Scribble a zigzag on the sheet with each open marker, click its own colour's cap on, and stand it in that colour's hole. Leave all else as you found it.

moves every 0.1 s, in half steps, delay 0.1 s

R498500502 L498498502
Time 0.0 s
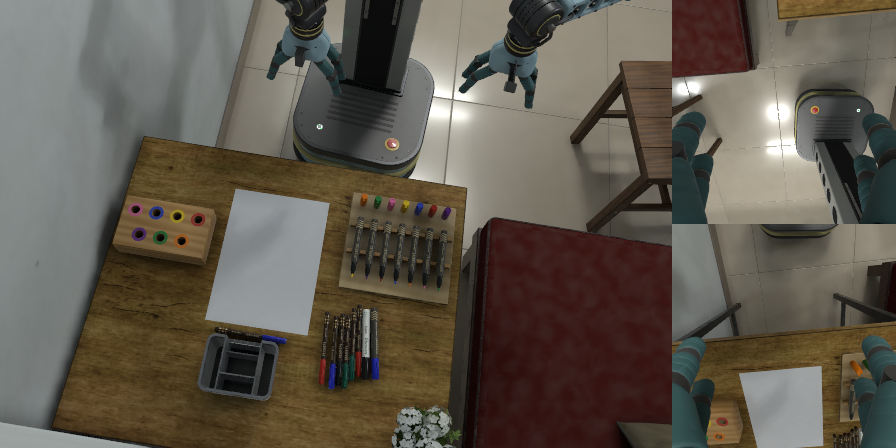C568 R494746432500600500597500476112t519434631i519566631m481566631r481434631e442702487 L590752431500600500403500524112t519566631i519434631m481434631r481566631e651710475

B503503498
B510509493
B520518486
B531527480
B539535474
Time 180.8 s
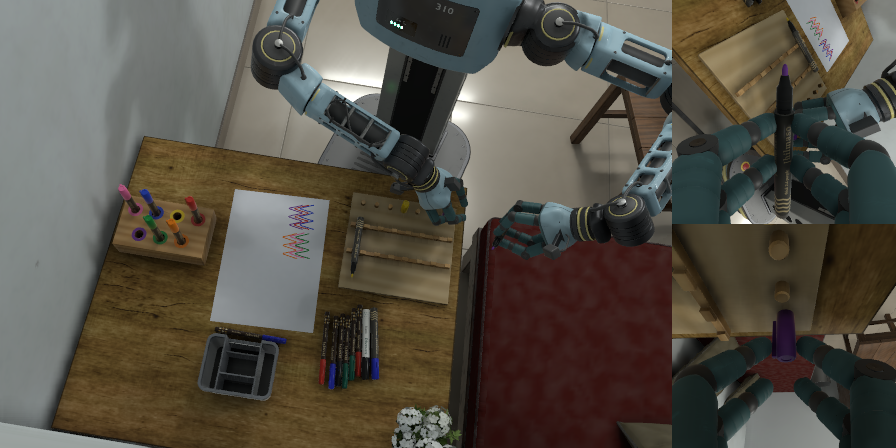C568 R573793382558581489519500598016t518484631i519517631m481516631r481483631e480734432 L590765359428567516455437563007t519511629i519489630m481488630r481511630e671726415

Rt500504498i500491497m500493497r500506498
Rt500508496i500486494m500489495r500510496
hold
Rt500509497i500486494m500492497r500508497
Rm500495498r500505498
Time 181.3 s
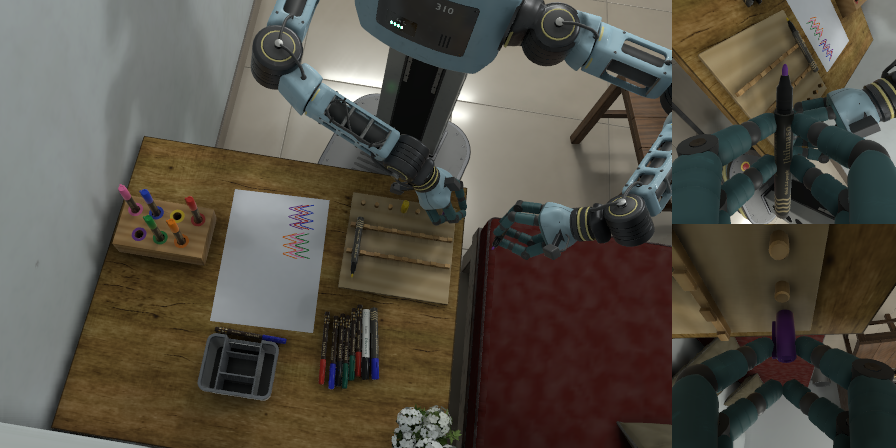C568 R573793382558581488519500598013t518486630i519515631m481506628r481492628e480734432 L590765359428567516455437563007t519511629i519489630m481488630r481511630e671726415

hold
hold
R499488503t500519491i500471485m500481489r500519489e505490496 L499498504494502502500
R498476501t500532480i500455465m500465470r500535471e503486497 L499498504489506505500
R495456497503502497500t501539469i500449445m500458453r500543453e494478502 L501498504481510508500
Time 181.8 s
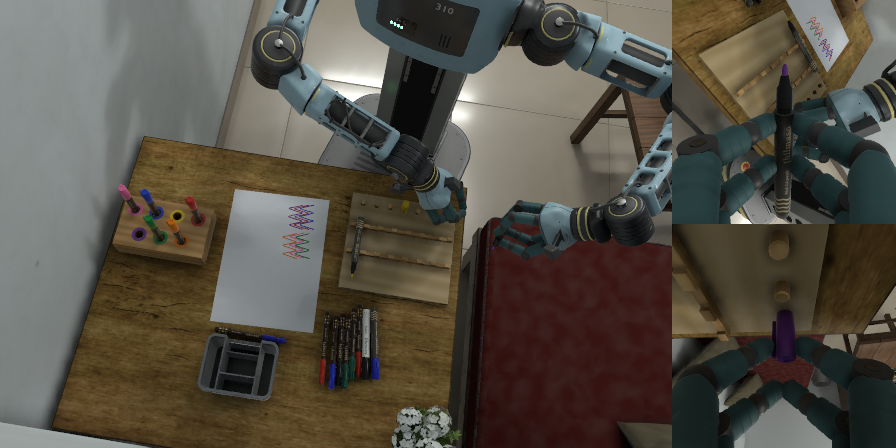C568 R573793382558581489519500598012t518486631i519515631m481504628r481493628e480733432 L590765359428567516456437564007t519511629i519489630m481488630r481511630e671726415

R487436493506506494500m500459453 L501498502474516510500e507502510
R474416483513512490500t500538471i500449444 L501498502468520512500
R458402473520520483500t499537472 L499500503465522515500
R447390464527526479500e471484513 L499498504463522516500
R441386460530528476500e474480512 L499498504463520516500
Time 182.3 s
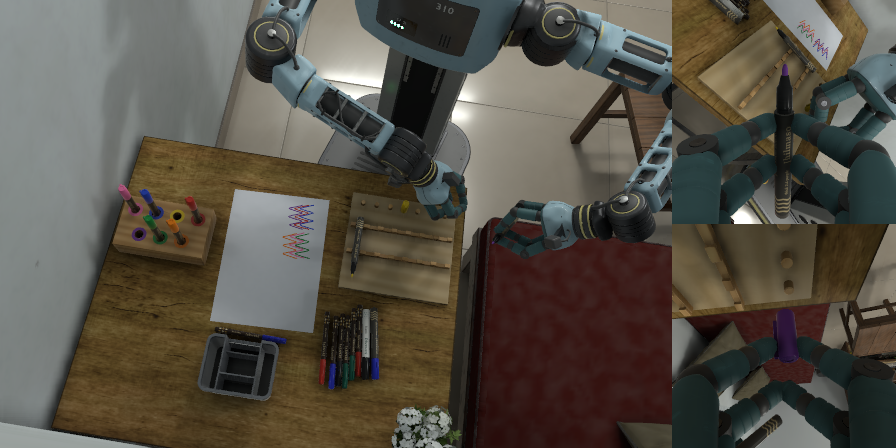C568 R571782380560579490523495597010t519489629i519515631m481503627r481494627e477729433 L590765359425565513466445577007t519511629i519489630m481488630r481511630e672725417

R439384458532530475500e480476510 L495498504464520513500
R438384456532530475500e486478509 L487500504470518511500
R438386456532530473500e490478507 L469500508478514509500
R440390456532530473500 L449500512487508506500
R448410453532530473500 L433498514
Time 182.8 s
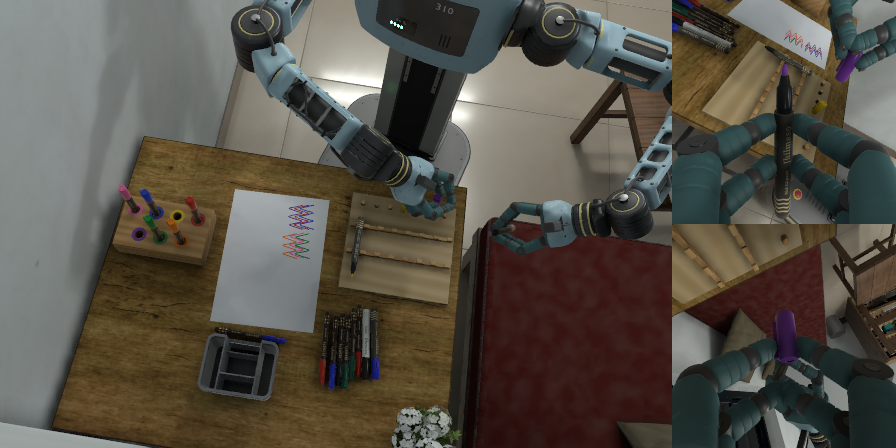C568 R559758371571570493540469586010t518489629i519515631m481503627r481494627e472724435 L589765359420560509483464592007t519511629i519489630m481488630r481511630e673725419

R459432450532530475500 L425496515
R473462446532530475500 L423498516
R480484441530530476500 L427498514
R485496440530530476500 L440498515
R490502442528530477500 L455498512
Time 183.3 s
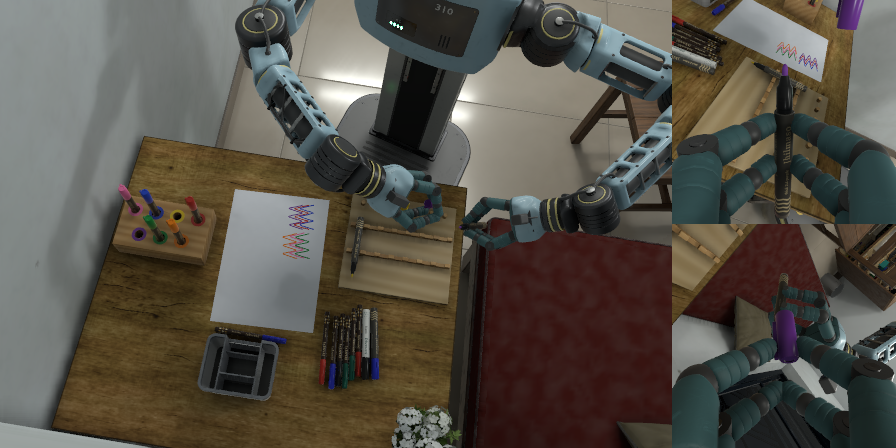C568 R550742358581557491549440564010t518489629i519515631m481503627r481494627e476723433 L573765362419559508486467593007t519511629i519489630m481488630r481511630e670727413

R497510457525526480500 L475498508
R506516473518520484500t500536473i500449443 L489498505498500501500
R512520492
R513518502
R509512508 Lt500466477r500452444
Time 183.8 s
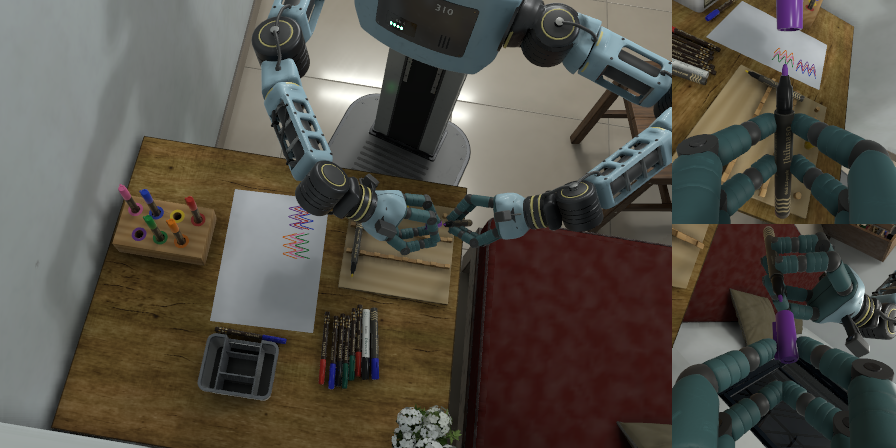C568 R550744349587548486549425544010t518488629i519514631m481503627r481494627e483727431 L567765363419559508486467593007t519511629i519489630m481488630r481511630e669728410

hold
hold
hold
R504514507507500489500
R507526510513498481500
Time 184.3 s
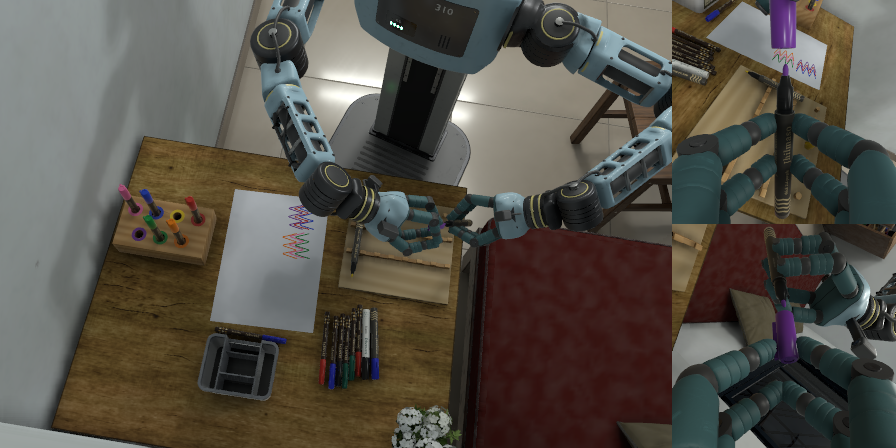C568 R551745350587548486549424544010t518488629i519514631m481503627r481494627e482728431 L567765363419559508486468594007t518511630i519489630m481488630r481511630e669728410

R512534511514498479500
R514528510
R512518511t501536474i500449442
R509512510
R507502510
